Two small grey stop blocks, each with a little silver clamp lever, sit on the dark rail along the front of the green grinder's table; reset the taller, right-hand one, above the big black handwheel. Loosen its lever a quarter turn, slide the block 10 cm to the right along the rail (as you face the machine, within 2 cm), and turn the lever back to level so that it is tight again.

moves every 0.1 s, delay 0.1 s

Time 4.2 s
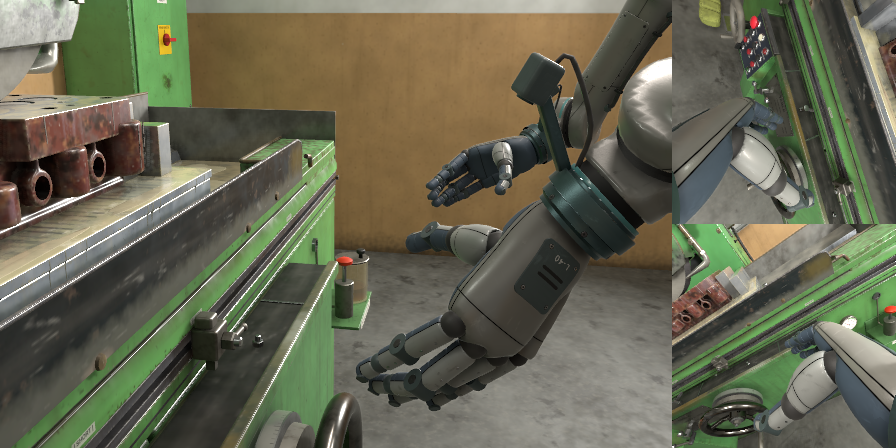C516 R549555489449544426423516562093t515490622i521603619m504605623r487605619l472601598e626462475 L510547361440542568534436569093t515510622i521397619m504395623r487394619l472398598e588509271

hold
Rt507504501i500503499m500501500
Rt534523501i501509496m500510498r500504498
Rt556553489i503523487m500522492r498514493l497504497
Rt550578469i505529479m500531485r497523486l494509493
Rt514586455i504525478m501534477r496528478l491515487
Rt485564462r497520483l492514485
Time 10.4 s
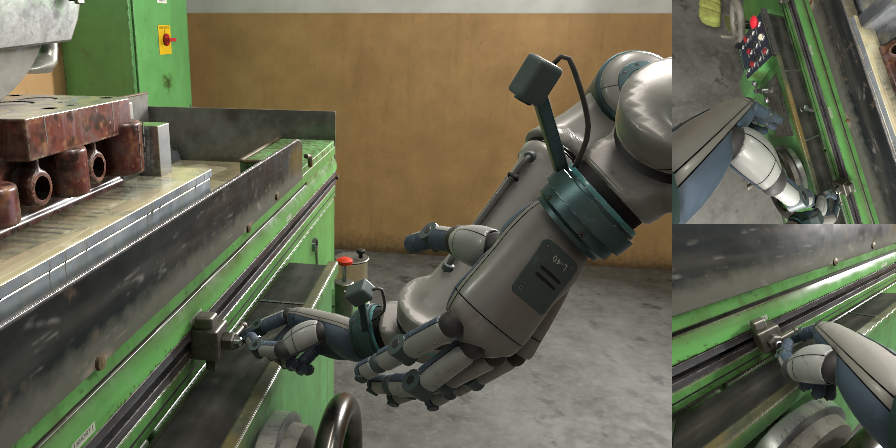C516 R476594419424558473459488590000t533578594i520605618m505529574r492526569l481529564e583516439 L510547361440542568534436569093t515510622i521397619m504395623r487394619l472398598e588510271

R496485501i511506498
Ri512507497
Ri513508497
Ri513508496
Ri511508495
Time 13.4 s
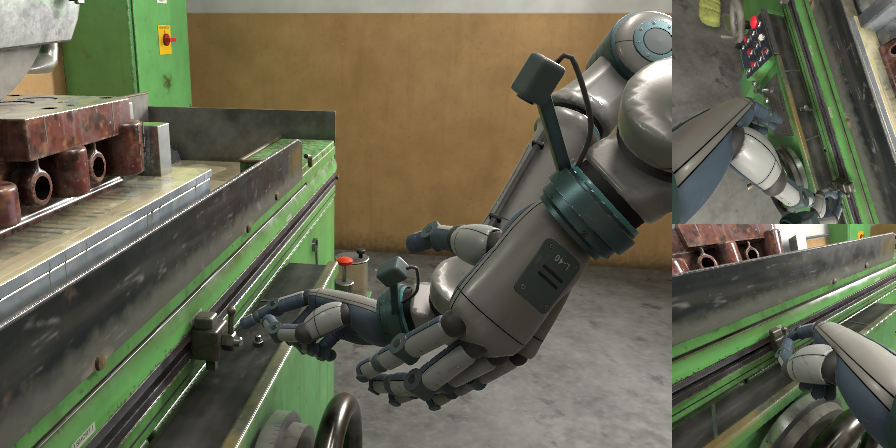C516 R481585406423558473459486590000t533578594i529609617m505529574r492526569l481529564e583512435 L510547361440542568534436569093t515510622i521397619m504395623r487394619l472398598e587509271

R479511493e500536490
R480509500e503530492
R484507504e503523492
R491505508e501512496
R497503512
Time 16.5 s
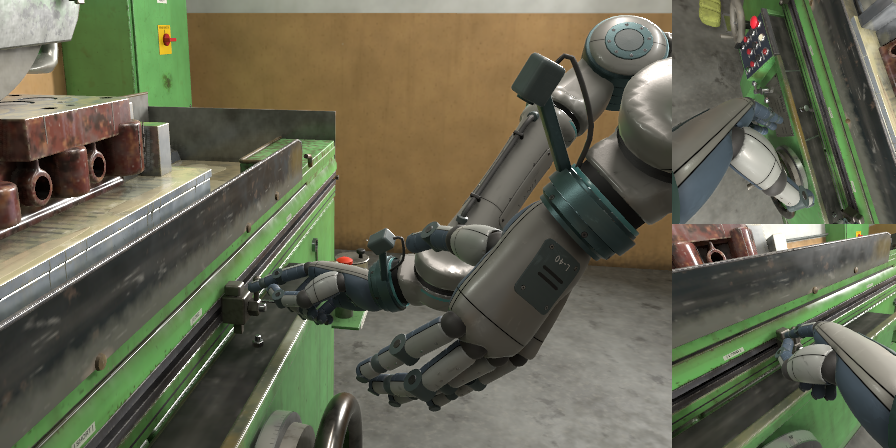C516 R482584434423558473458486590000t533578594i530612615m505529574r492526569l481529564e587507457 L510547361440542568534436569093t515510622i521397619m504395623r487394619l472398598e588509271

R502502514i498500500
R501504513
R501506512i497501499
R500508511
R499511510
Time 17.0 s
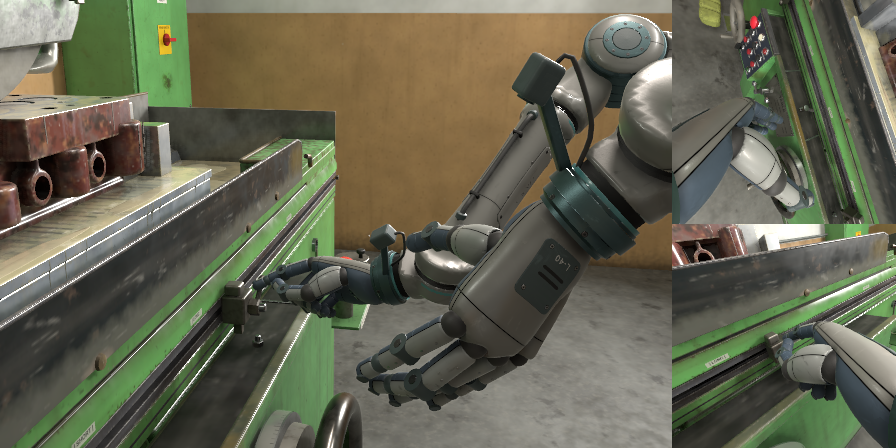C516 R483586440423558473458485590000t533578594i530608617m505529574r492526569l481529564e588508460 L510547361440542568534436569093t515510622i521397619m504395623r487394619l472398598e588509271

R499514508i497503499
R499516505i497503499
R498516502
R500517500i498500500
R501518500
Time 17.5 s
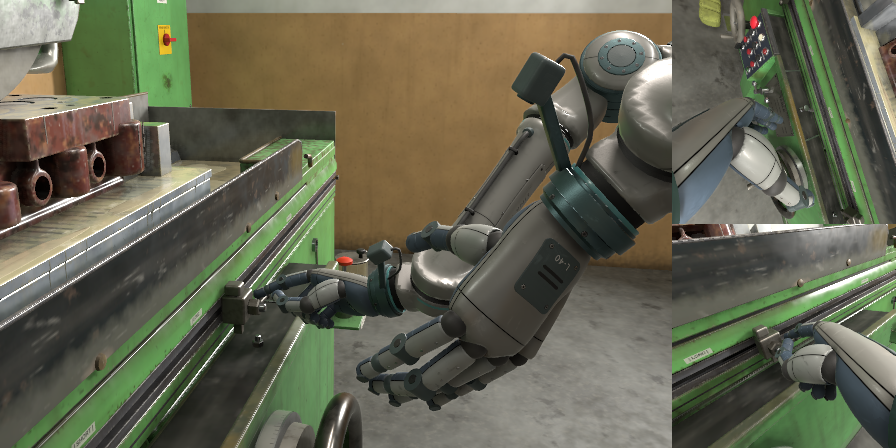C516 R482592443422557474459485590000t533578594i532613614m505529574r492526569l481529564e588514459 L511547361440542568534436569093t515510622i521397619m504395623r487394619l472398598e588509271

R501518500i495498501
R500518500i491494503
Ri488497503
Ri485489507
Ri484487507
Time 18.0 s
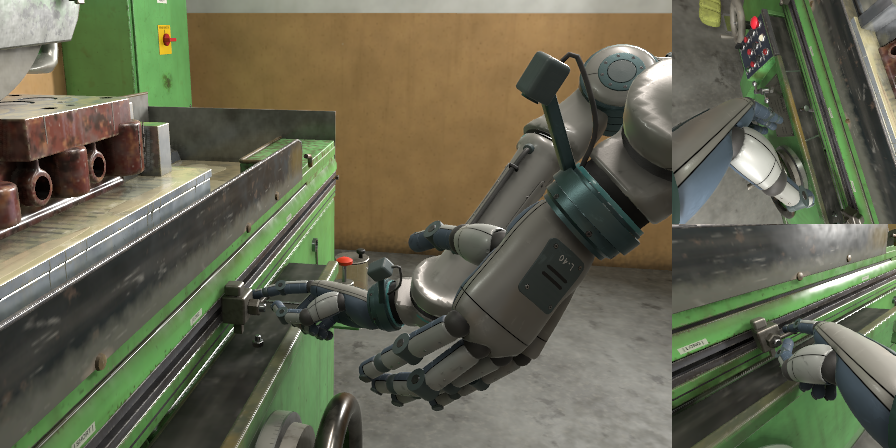C516 R482595443422557475459482589000t533578594i539619610m505529574r492526569l481529564e587516458 L511547361440541568534436569093t515510622i521397619m504395623r487394619l472398598e588509271

Ri483486508
R501507499i483491506
R502497499i482485507
R503487499i483488506
R506484498i486485506
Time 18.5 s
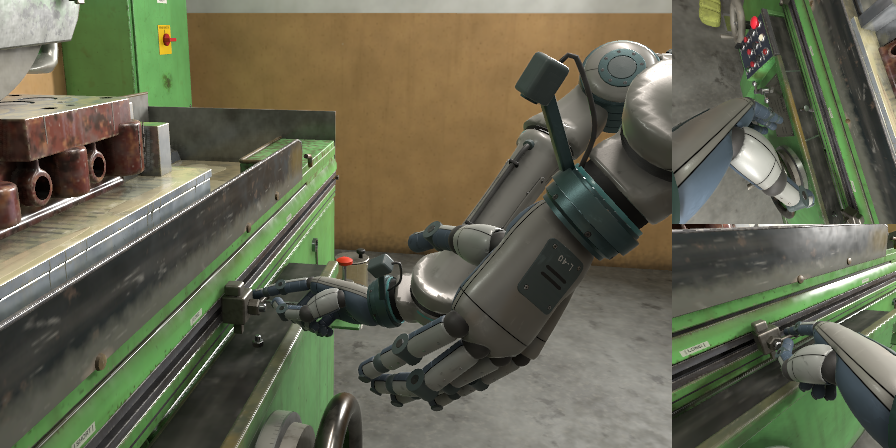C516 R482592443422557475458483589000t533578594i530614614m505529574r492526569l481529564e588512459 L510547361440542568534436569093t515510622i521397619m504395623r487394619l472398598e588510271

R512482497i491487504
R519480494i493489503
R524478493i500499500
R530478492i508508498
R535478491i510509497
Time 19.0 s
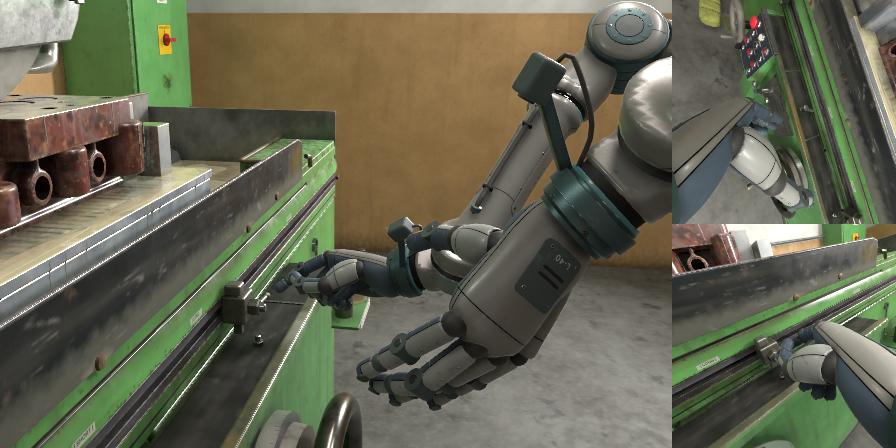C516 R491582441423558474459486590000t533578594i519601618m505529574r492526569l481529564e591498464 L510547361440542568534436569093t515510622i521397619m504395623r487394619l472398598e588510271

R536479490i507507498
R532483491i504503499
R523488493
R513493496
R505497498
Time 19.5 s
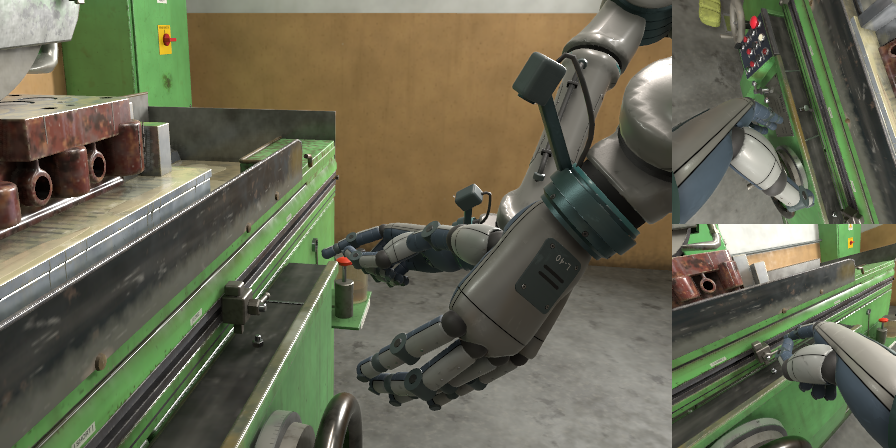C516 R507573437423558474459486590000t533578594i529610616m505529574r492526569l481529564e596487466 L510547361440542568534436569093t515510622i521397619m504395623r487394619l472398598e588509271

hold
hold
Rt500499501
Rt499488512i498499501m500502510r499500503
Rt495466525i495496502m500517532r498506524l500500509
Rt490435527i493494502m499550546r496531547l496516532
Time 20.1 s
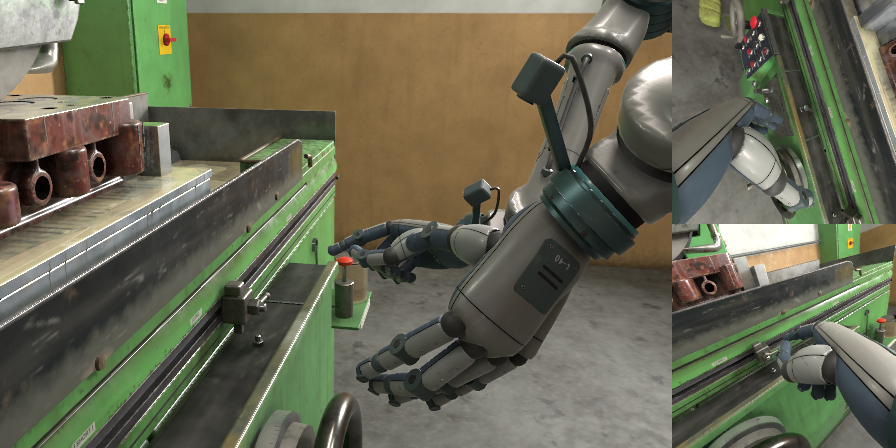C516 R507572436423558473459486590000t532565607i527609617m503532588r491527577l482529566e596486466 L510547361440542568534436569093t515510622i521397619m504395623r487394619l472398598e588509271

Rt485429516i494495502m501562536r496564546l490547540
Rt487448504m500555516r497570524l493565525
Rt491471497m498526502r500542505l495555503
Rm499515499r500518498
Rr500508498l500511495
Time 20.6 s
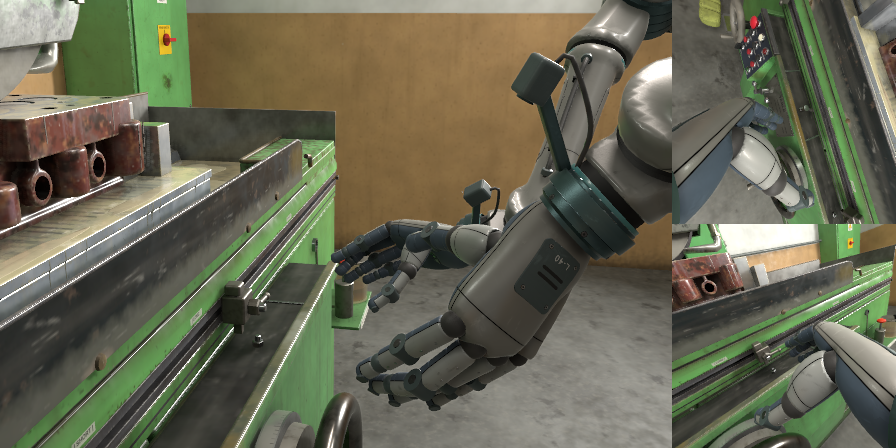C516 R507572436423558473458486590093t515492622i521604619m505600623r488599621l472597601e596486466 L510547361440542568534436569093t515510622i521397619m504395623r487394619l472398598e588509271

Rr500507498l500505497
hold
Rl500501499
hold
hold
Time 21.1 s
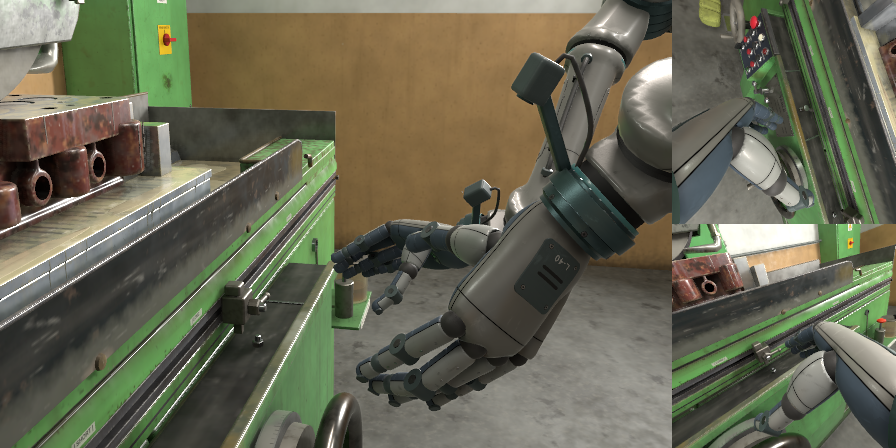C516 R507572436423558473458486590093t515490622i521604619m504605623r488606619l472601598e596486466 L510547361440542568534436569093t515510622i521397619m504395623r487394619l472398598e588509271

hold
hold
hold
hold
hold
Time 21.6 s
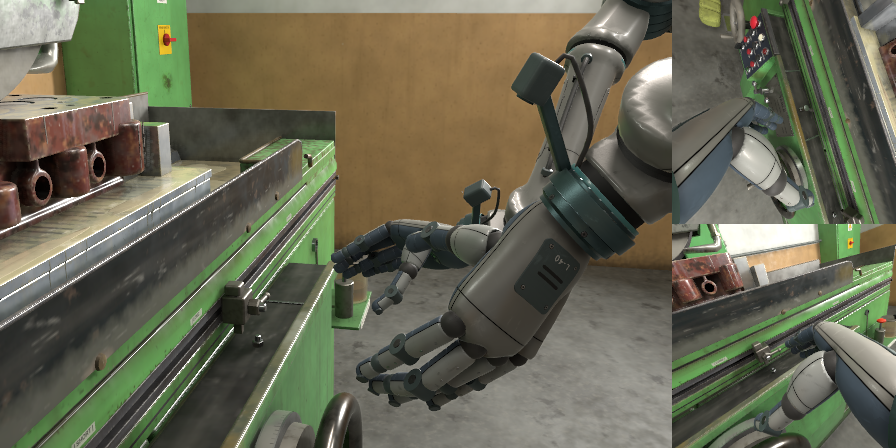C516 R507572436423558473458486590093t515490622i521604619m504605623r488606619l472601598e596486466 L510547361440542568534436569093t515510622i521397619m504395623r487394619l472398598e588509271

hold
hold
hold
hold
hold
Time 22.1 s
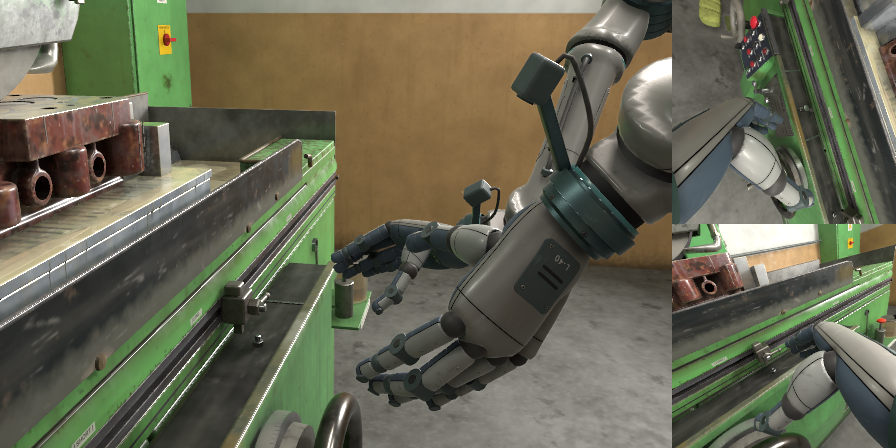C516 R507572436423558473458486590093t515490622i521604619m504605623r488606619l472601598e596486466 L510547361440542568534436569093t515510622i521397619m504395623r487394619l472398598e588509271

done
